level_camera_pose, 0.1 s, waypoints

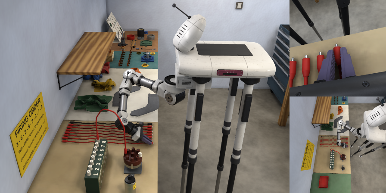R 29 1184 1518, 77 63 -4, -4 -1 -100, 12. Base. Camera 1202, 0 49 87, 100 0 0
R507796630577563496496499400012 B500500500

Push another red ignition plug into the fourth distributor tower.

R505788628577564496496498400000
